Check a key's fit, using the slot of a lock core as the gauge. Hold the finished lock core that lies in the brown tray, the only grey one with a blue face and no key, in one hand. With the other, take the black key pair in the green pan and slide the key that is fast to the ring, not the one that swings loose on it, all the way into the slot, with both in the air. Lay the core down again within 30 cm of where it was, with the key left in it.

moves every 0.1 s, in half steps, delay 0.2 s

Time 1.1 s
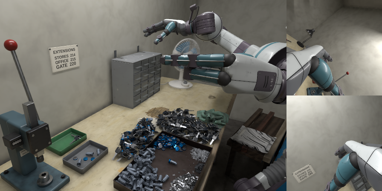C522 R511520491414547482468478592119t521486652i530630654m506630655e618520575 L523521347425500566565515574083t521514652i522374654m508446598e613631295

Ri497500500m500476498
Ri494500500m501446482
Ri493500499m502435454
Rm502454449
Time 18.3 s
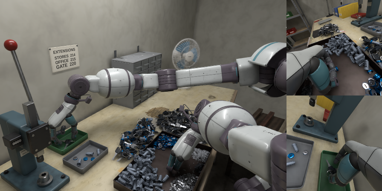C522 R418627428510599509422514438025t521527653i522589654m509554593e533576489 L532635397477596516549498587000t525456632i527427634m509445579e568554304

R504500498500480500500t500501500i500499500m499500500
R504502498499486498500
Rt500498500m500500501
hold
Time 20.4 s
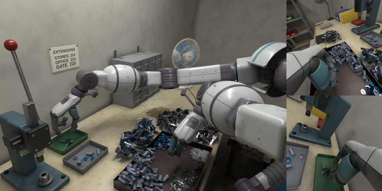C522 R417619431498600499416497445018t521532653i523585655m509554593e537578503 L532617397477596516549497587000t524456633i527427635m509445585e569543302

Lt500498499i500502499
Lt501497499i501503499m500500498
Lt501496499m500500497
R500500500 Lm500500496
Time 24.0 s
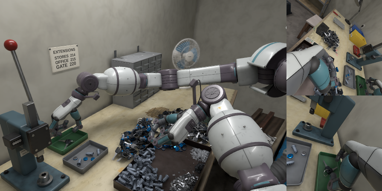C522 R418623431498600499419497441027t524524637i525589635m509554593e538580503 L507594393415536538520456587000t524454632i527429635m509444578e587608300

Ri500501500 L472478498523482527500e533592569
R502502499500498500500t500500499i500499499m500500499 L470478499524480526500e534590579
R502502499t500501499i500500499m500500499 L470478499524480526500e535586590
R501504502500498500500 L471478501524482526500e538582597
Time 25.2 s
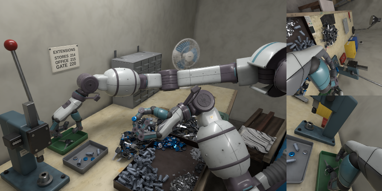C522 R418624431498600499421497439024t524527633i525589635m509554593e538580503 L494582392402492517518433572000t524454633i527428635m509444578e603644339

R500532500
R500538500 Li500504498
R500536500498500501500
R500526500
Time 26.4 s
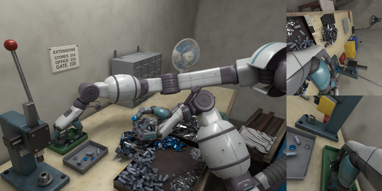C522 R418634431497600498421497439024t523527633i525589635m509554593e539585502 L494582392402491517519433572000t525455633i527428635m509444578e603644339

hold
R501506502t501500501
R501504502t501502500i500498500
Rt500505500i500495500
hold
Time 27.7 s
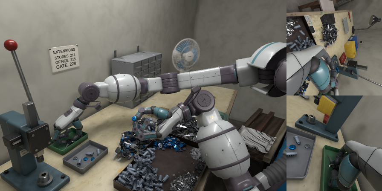C522 R418634431497600498421496439012t524534633i526578635m509554593e539585503 L494582392402491517519433572000t525455633i527428635m509444578e603644339

Rt501504498i501496498m500499496
Rt501505498
Rt500505498i501494498m500500496
Rm500500496
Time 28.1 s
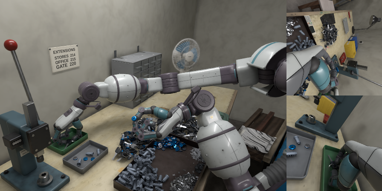C522 R418634431497600498421496439010t524535633i526578635m509553589e539585503 L494582392402491517519433572000t525455633i527428635m509444578e603644339

Rm500500496
hold
Rm500500496
R500500500
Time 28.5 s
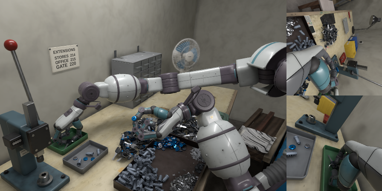C522 R418634431497600498421496439010t524535633i526578635m509554585e539585503 L494582392402491517519433572000t525455633i527428635m509444578e603644339

R500496500m500500496
R500492500
R500486500m500501498
R500482500
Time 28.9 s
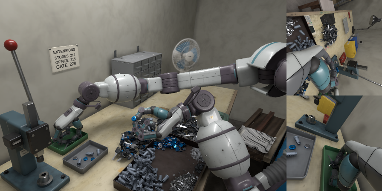C522 R418633431497600498421497439010t524536633i526578635m509554580e539584503 L494582392402491517519433572000t525455633i527428635m509444578e603644339

R500482500m500502499
R500488500
hold
hold
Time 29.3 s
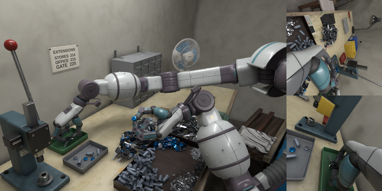C522 R419630431497600498421496439011t524536633i526578636m509556579e539583503 L494582392402491517519433572000t525455633i527428635m509444578e603644339

hold
Rt501507498i502491496
Rt501509497i502489495
Rt501510497i502488495
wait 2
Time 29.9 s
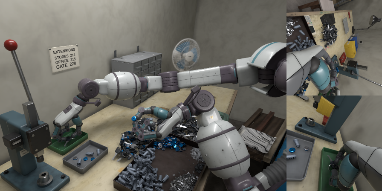C522 R419630431497600498421497439011t524536633i526577635m509556579e539583503 L494582392402491517519433572000t525455633i527428635m509444578e603644339

hold
R500480500
R502454499
R504428495
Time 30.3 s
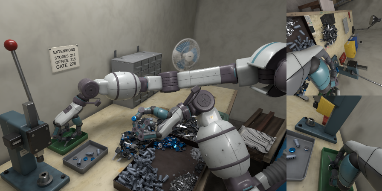C522 R419630431497600498421497439010t524536633i526577636m509556579e539583503 L494582392402491517519433572000t525455633i527428635m509444578e603644339

R512418492498502496500e493464508
R527426477495508489500e495466507
R543442465488516481500
R556454451484520477500
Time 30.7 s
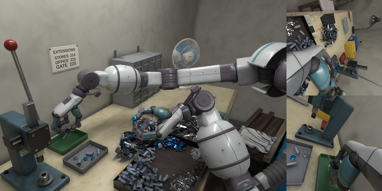C522 R420614430499600497420497440010t524536633i526577636m509556579e538576505 L494582392402491517519433572000t525455633i527428635m509444578e603644339

R561464448483520475500
R564468445482520473500
R564466445484522472500
R559462440485524474500e496492497
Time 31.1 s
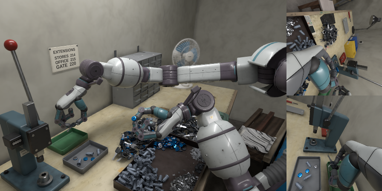C522 R433605419513598484412504452010t524536633i526577636m509556579e538576507 L494582392402491517519433572000t525455633i527428635m509444578e603644339

R554462434487524475500e492488488
R550460432489524474500
R547460429489526474500 L500500500
R545458430490526476500
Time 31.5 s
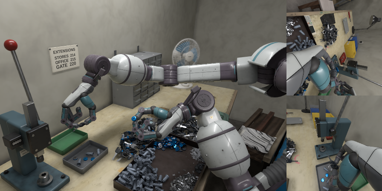C522 R446597405527592470407517468010t524536633i526577636m509556579e537574505 L494582392402491517519433572000t525455633i527428635m509444578e603645339

R547460433490526476500
R549460441490526476500e492488479
R551462454493528477500
R552460462494528479500
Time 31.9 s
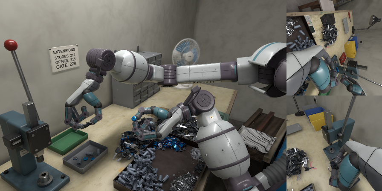C522 R457587390536583457407532484010t524536633i526577636m509556579e535573499 L494582392402491517519433572000t525455633i527428635m509444578e603644339

R552462466495528478500
R553462471495528478500
R553462475496530479500
R551462481495530482500
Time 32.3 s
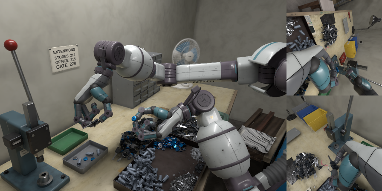C522 R468579381538575445412547503010t524536633i526577636m509556579e534571497 L494582392402491517519433572000t525455633i527428635m509444578e603644339

R548464484495530482500
R546468490497532481500
R546470492498532483500e497482504
R544470493498532483500e497482504
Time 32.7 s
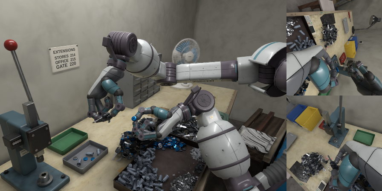C522 R479571377533567434422559521010t524536633i526577636m509556579e534570497 L494582392402491517519433572000t525455633i527428635m509444578e603644339

R544474498499530485500e498488501 Lt502496498i501503499
R534490505499520489500e503502505
R522510513499510494500e506512512
R514522518500504496500e509512522
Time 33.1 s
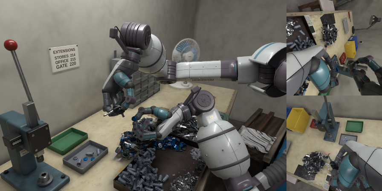C522 R488565376524563426435567537010t524536633i526577636m509556579e534568499 L494582392402491517519433572000t525455633i527428635m509444578e603644339

R508522516e507510519
R503512510
hold
R500498500500498500500
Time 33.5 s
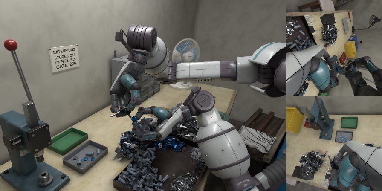C522 R491569379523563425438568539010t524536633i526577636m509556579e535570502 L494582392402491517519433572000t526455633i528428635m509444578e603645339

hold
R502500499
R506498499501498502500
R510498502499496503500
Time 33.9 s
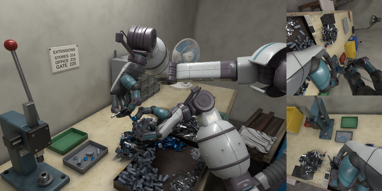C522 R491568379523563425438569538010t524536633i526577636m509556579e535570502 L494582392402491517519433572000t526455633i528428635m509444578e603645339

R510500506
R508504507498498501500
R505504504
R501502502
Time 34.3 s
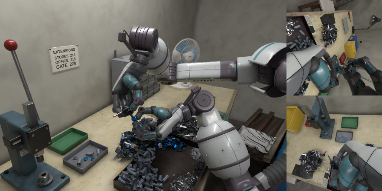C522 R493568380524562426436568537010t524536633i526577636m509556579e536571504 L494582392402491517519433572000t526455633i528428635m509444578e603645339

hold
hold
R499500503
R500502504
hold
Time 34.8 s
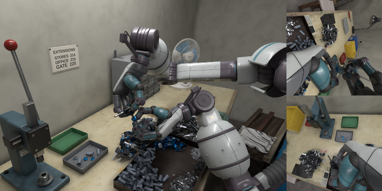C522 R493569380524562426436568536010t524536633i526577636m509556579e536571504 L494582392402491517519433572000t526455633i528428635m509444578e603645339

hold
hold
R499500498
hold
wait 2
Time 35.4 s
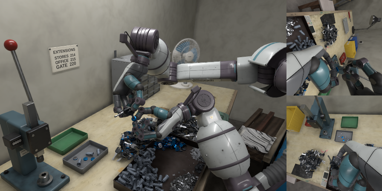C522 R493569380524562426436568536010t524536633i526577636m509556579e536571505 L494582392402491517519433572000t526455633i528428635m509444578e603645339

Ri502488493
R501502502
R501504502
R502504504
hold
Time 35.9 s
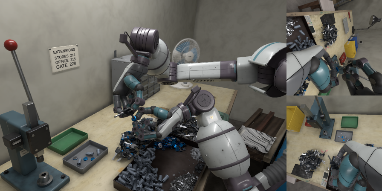C522 R493569381524562426436568536010t524536633i526577636m509556579e537571505 L494582392402491517519433572000t526455633i528428635m509444578e603645339

hold
Li500504498
hold
hold
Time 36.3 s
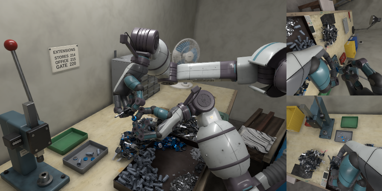C522 R493570381524562426436568536010t524536633i526577636m509556579e537571505 L494582392402491517519433572000t525455633i527428635m509444578e603645339

R499498498
R499496494
hold
R499498498
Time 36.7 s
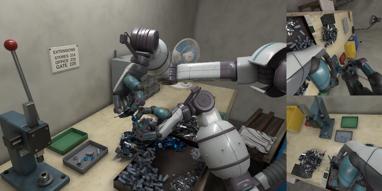C522 R493569380524562426436568536010t524536633i526577636m509556579e536571505 L494582392402491517519433572000t526455633i527428635m509444578e603645339

hold
hold
R501502502
R502504504
R500504504
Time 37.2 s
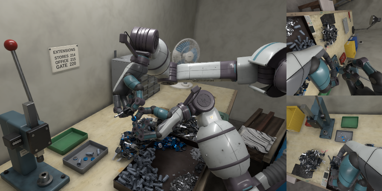C522 R493569380524562426436568536010t524536633i526577636m509556579e536571505 L494582392402491517519433572000t526455633i527428635m509444578e603645339

R500504504
hold
hold
hold
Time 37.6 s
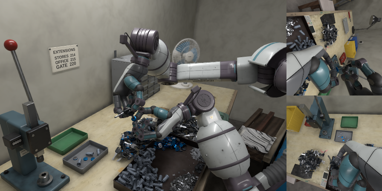C522 R493570381524562425436568536010t524536633i526577636m509556579e537572505 L494582392402491517519433572000t526455633i527428635m509444578e603645339

R502506504
R501510506501502497500
R503512510
R503512510 L500500500
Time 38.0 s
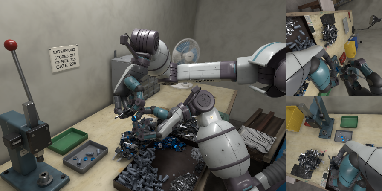C522 R493571382524562426437568537010t524536633i526577636m509556579e537572506 L494582392402491517519433572000t526455633i527428635m509444578e603645339

R505512509
R503512510 Lt500496498i501505497
R502508508 Lt500497499i501504498
Lt501496499
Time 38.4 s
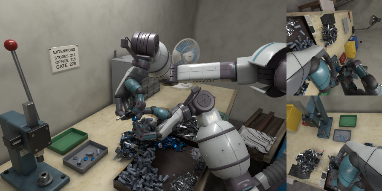C522 R494573384524562425437568537010t525535633i526577636m509556579e538574508 L494582392402491517519433572000t525455633i527428635m509444578e603645339

Li501505498
Lt502494498i501506497
Lt502493497i501507497
R501504502 Lt502492496i501508496
R502506504
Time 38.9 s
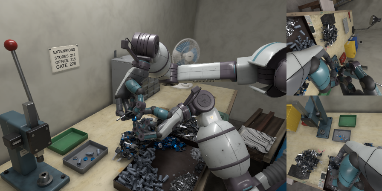C522 R494574384524562426437568537010t525535633i526577636m509556579e539574509 L494582392402491517519433572000t525455633i527429635m509444578e603645339

R503508505
R503508505
R503508505
R503508505
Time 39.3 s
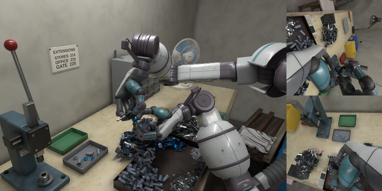C522 R494575385524562426437568537011t525535633i526577635m509556579e539574509 L494582392402491517519433572000t524454633i527429635m509444578e603645339

R503508505
R503508505
hold
hold
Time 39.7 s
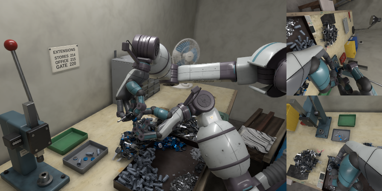C522 R495576386524562426437568537011t525535633i526577635m509556579e540575511 L494582392402491517519433572000t524454633i527429635m509444578e603645339

hold
R501504502
R502506504
Rt499510497
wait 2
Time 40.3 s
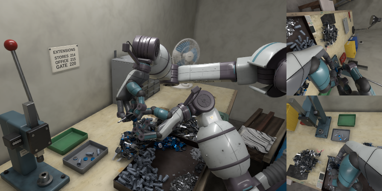C522 R495577386524562426437568537011t525535633i526577635m509556579e540575511 L494583392402491517519433572000t524454633i527429635m509444578e603645339

R500502500
R499498498
R500496496
R500496496
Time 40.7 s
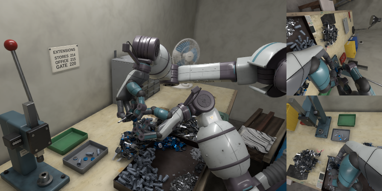C522 R495576386524562426437568537011t525535633i526577635m509556579e540575511 L494582392402491517519433572000t524454633i527429635m509444578e603645339

hold
R499498498 Lt502493498i501507497
Lt502496499i501504498
Lt501497499
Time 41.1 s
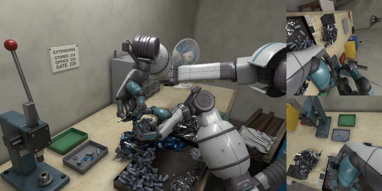C522 R495576385524562426437568537011t525535633i526577635m509556579e540575510 L494582392402491517519433572000t525454633i527429635m509444578e603645339

Rt499507498i502491496
Rt500502499i501497498 Li500504498
Rt500499500i500501500
hold
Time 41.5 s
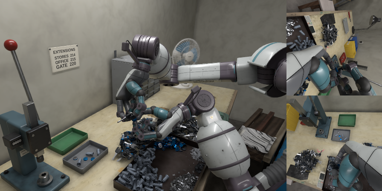C522 R495576385524562426437568537011t524535633i527577636m509556579e539575510 L494582392402491517519433572000t525454633i527429635m509444578e603645339

Rt500498500
Ri499501500
Rt500497500i499503500
Rt500493500i499509499m500499504
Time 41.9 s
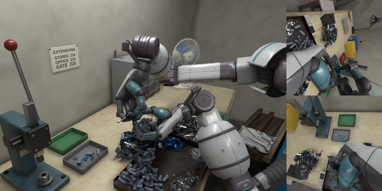C522 R495576385524562426437568537013t524533634i526578636m509556579e539575510 L494582392402491517519433572000t525455633i527429635m509444578e603645339

Rt500492501i499512499m500500507
Rt500496500i499508500m500500507
Rt500500499i500502500m500500507
Rm500499506
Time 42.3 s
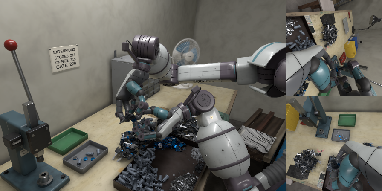C522 R495576385524562426437568537027t524526634i525590635m509555585e539575510 L494582392402491517519433572000t525455633i527429635m509444578e603645339

R500496500t500501500m500499505
R496484505m500500503
R490466507m500500502
R485448514e494466501
